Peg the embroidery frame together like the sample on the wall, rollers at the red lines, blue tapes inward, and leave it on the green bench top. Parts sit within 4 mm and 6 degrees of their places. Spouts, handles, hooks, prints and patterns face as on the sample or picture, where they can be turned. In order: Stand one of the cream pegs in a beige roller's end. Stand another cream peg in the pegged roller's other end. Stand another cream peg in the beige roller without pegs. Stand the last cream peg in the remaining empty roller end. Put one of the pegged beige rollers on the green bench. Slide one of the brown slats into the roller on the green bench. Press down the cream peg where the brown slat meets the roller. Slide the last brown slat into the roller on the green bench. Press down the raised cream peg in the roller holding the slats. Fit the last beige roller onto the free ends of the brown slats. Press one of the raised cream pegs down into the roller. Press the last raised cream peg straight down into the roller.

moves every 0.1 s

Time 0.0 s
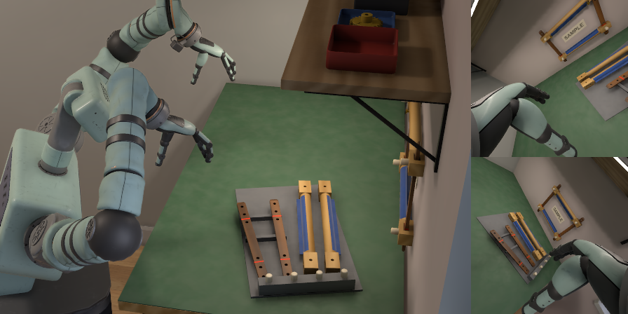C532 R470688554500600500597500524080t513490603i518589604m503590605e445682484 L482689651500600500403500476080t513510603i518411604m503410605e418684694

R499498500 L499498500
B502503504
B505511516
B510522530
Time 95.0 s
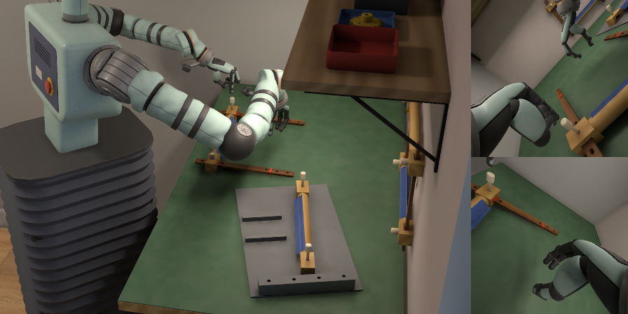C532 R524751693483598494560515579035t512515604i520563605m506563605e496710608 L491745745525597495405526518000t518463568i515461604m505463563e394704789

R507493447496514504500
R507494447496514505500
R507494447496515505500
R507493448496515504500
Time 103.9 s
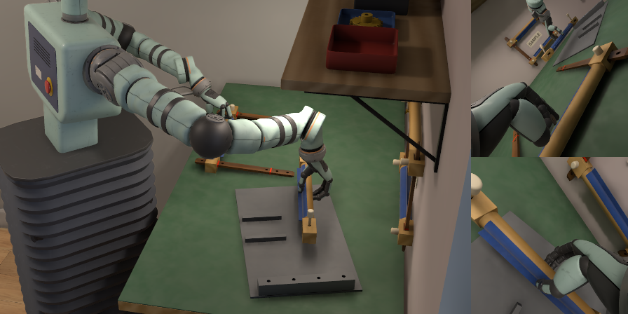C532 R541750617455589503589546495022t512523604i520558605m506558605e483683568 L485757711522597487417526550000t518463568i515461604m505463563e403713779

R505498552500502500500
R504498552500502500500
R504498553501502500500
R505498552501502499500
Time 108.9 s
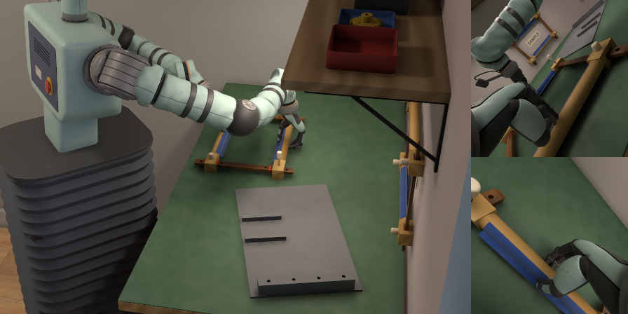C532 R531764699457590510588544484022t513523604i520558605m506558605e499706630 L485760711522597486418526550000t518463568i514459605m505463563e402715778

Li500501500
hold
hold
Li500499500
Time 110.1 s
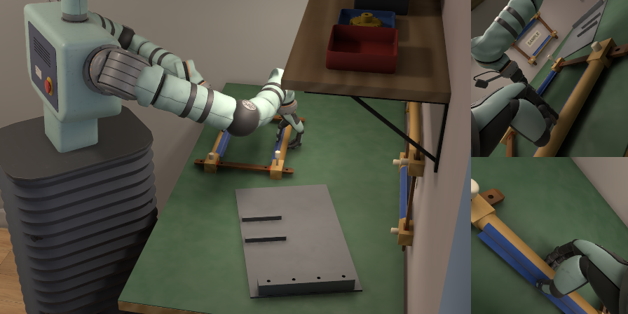C532 R531764700457590511588544482022t512523604i520558605m506558605e499706630 L485760711522597486418526550000t518463568i514460605m505463563e402715778

R499498500
hold
hold
Rt502518494i499490497m499490496 L499495500i500499500
Rt501506499i500497499m500497499 L499487500
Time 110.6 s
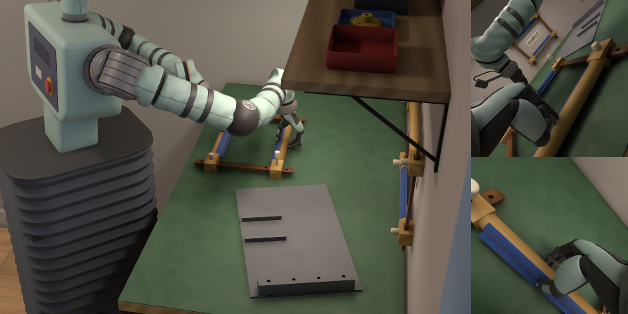C532 R531765700457590511588544482022t512523604i520558605m505558605e499706630 L485759711522597487418526550000t518463568i515460604m505463563e402714779

Rt500499500i500501500m500501500 L499476500
Rt500499500i500502500 L499470500
R498498499500500498500t500499500i500502500m500502500 L499476500i500499500
R498497499499499496500t500498500i500502500m500502500 L499485499
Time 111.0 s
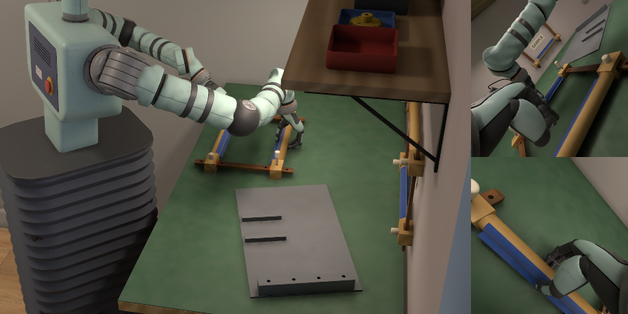C532 R531764700458590511588543482026t512521604i520560605m506560605e499706630 L485749711522597487417526550000t518463568i515462604m505463563e404709781

R499497499497499493500t500493500i500505500m500505500 Li500499500
R500497499496498491500t500494500m500505500 L499497500i499497501
R500497499497498492500i500502500m500503500
R499497500498499495500m500500501
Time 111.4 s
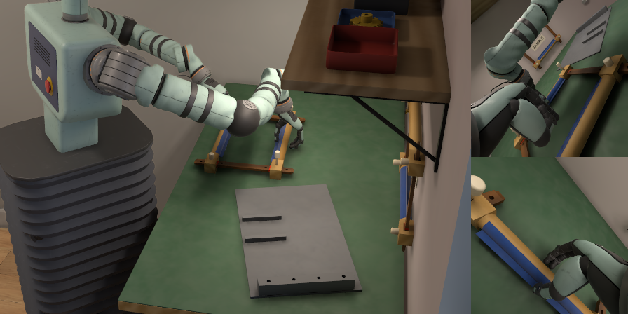C532 R531764699467594507593533483036t512516604i520564605m506565605e499706629 L485748711522597487417526550000t518464568i515462604m505463563e404708781

Rm500499500 Li500499500
Li500499500
hold
Li500499501
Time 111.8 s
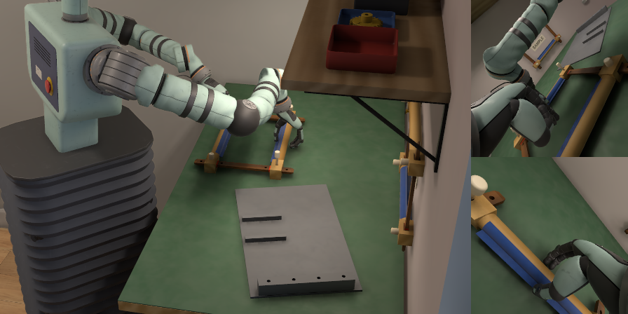C532 R531764700470595505594530483036t512515604i520564605m506564605e499706630 L485748711522597487418526550000t518463568i515462604m505463563e404708781

R499498498 Li500499500
R498498494
R496499487 Li499498501
R494499478 L499499499i500500501
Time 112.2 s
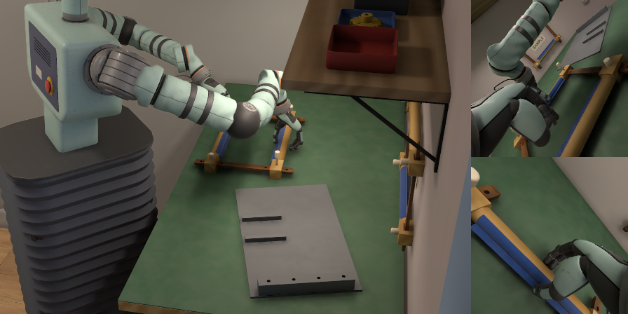C532 R530764695470595505594530483036t512515604i520564605m506564605e499706627 L485748711522597487418526550000t518463568i514460604m505463563e404708781

R493498469
R493498465 Li500500501
R492499467500500500500
R492499475
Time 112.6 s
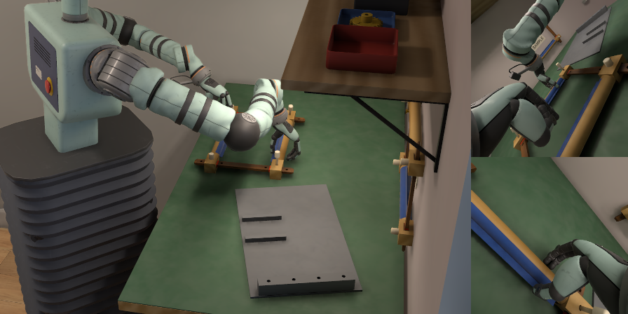C532 R528764681471595506594530483036t512515604i520564605m506564605e499705612 L485748711522597487418526550000t518463568i515460604m505463563e404708781

R493498483 Li500499500
R495498492
R496499498
hold
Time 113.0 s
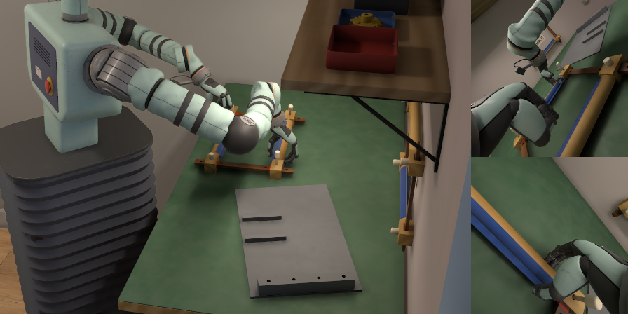C532 R526764678470595506594530483036t512515604i520564605m506564605e498705607 L485748711522597487417526550000t518463568i515460604m505463563e404708781

hold
hold
hold
R498498500
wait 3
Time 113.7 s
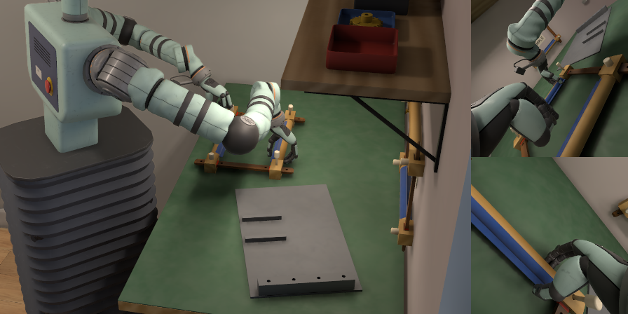C532 R526764678470595506594530483036t512515604i520564605m506564605e498705607 L485748711522597487417526550000t518463568i515460604m505463563e404708781

R500498500 L506498503500499500500
R502495499 L515497508500497500500
R503488499 L526496513500494500500
R502480499 L537495517500491499500
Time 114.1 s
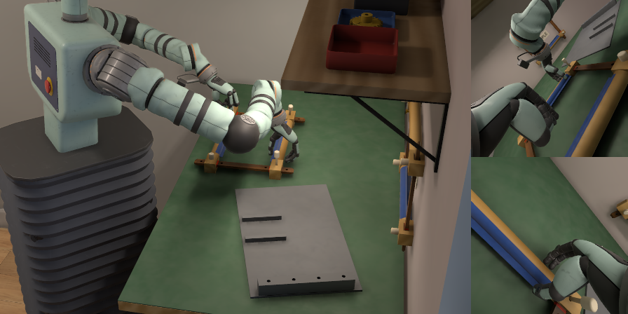C532 R527761678470595505594530483036t512515604i520564605m506564605e498703607 L492747715522597488415525546000t518463568i515460604m505463563e408707780

R500471499 L543494520500490499500
R500463498500500499500 L546493522500489500500
R497465496499500496500 L546493522500489500500
R496473492498500492500 L545494522501489499500
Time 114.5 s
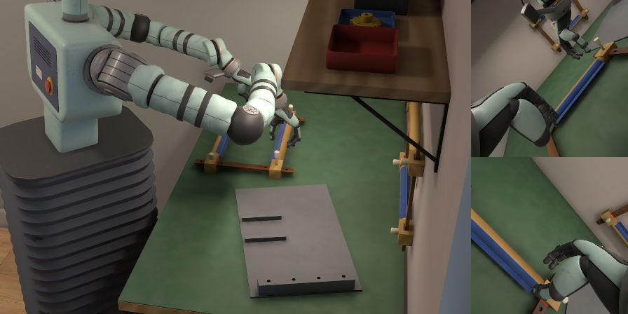C532 R527749677472596506594528483036t512515604i520564605m506564605e501696605 L510746723523597490409525534000t518463568i515460604m505463563e418703774

R495483488497500487500 L546494522501489499500e527488478
R493490485497499484500 L545494521500489499500e528486475
R492494484497499483500 L538496519500491499500
R492495484497499482500 L530497515501493499500
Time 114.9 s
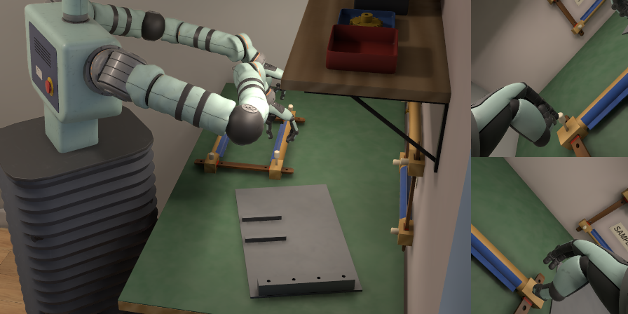C532 R526743670496600502599504483036t512515604i520564605m506564605e500693599 L532744734525597494405525518000t518463568i515460604m505463563e429698764

R492496484496499482500 L518498509501495499500
R492496485496499483500 L506499504
R493497488497500487500 L500499502500499499500
R494497492498500490500 L499499501
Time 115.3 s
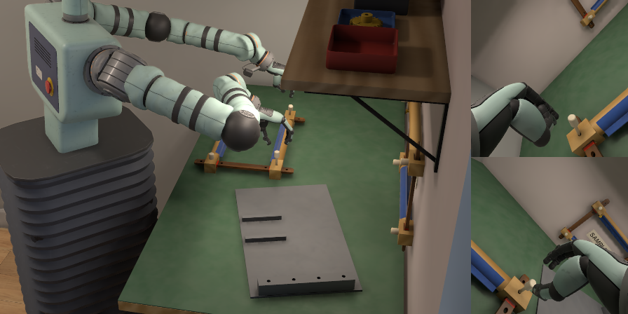C532 R524742664521598497597479485036t512515604i520564605m506564605e498694594 L537744737525597496404526514000t518463568i515460604m505463563e433697760

hold
hold
R499499500
hold
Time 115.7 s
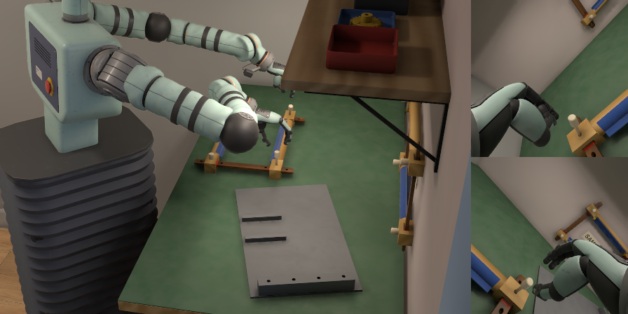C532 R523742662525597497596474485036t512515604i520564605m506564605e497695594 L537744737526597496404526514000t518463568i515460604m505463563e433697759

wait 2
L497498500
R498498501
L497498500
hold
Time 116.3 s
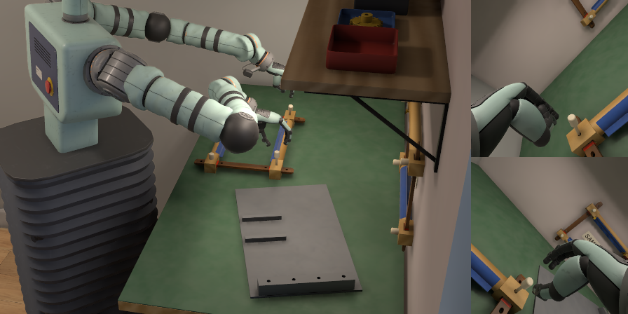C532 R523742662525597496596475485036t512515604i520564605m506564605e497695594 L537744737526597496404526514000t518463568i515460604m505463563e432697760

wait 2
Lt500499501i499497501
Lt499501515i499485504m500499510
Lt497516532i501472504m499489528
Lt496536534i502461500m499463540
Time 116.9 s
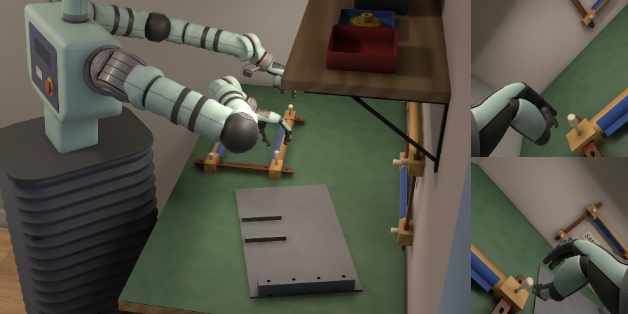C532 R523742662525597496596475485036t512515604i520564605m506564605e497695594 L537744737526597496404526514000t517464582i514446608m505463574e432697760

Lt496545522i504469498m500451532
Lt498533507i505480497m501462515
Lt499519499i504486497m501476502
Lt499507498
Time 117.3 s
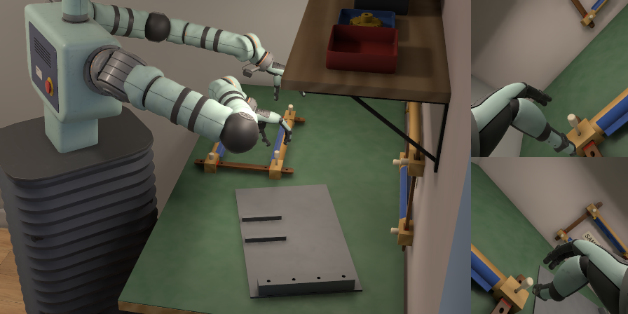C532 R523742662525597496596475485036t512515604i520564605m506564605e497695594 L537744737526597496404526514078t513507604i519418606m505416605e432697760

hold
hold
Rt504501501i500504500m500501500
Rt525514499i501517499m500509502
